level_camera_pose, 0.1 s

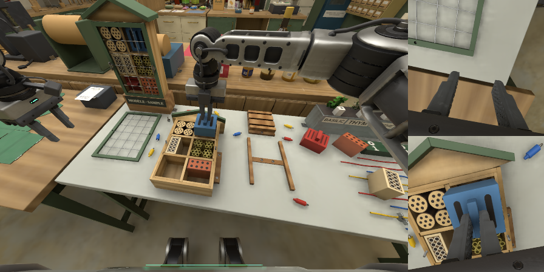R 7 305 360, 0 100 0, 99 0 -16, 11. L -423 292 277, 0 100 0, -15 0 -99, 45. Base. Head 0 49. Camera 443, 0 75 66, 100 0 0
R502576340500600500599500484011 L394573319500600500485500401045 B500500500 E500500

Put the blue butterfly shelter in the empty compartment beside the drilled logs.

R502578340500600500599500484007
